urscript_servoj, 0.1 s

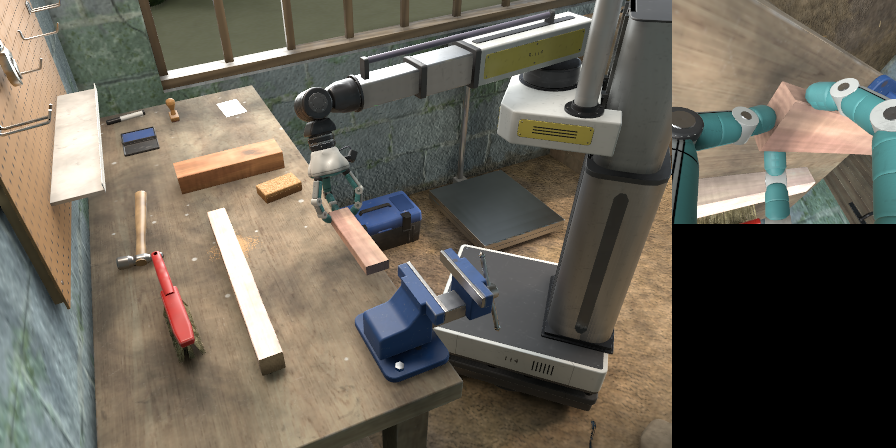R joints -49 123 133 28 -88 -87, 420 612 975, -33 34 -88, -63 62 48, 35, tips 0 -15 139, 30 8 145, -29 8 145. Torso joints 711. Camera -3 1488 1688, 35 -71 -61, -92 -40 -7
servoj([-0.8637, 0.123, 0.133, 0.4938, -1.5303, -1.5105])
rq_move(193)
set_thumb([0.000, -0.015, 0.139])
set_index([0.030, 0.008, 0.145])
set_middle([-0.029, 0.008, 0.145])
set_torso([0.711])

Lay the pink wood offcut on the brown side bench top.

servoj([-0.8592, 0.130, 0.140, 0.3539, -1.5430, -1.5096])
rq_move(219)
set_thumb([0.000, -0.005, 0.134])
set_index([-0.011, -0.004, 0.121])
set_middle([0.012, -0.004, 0.121])
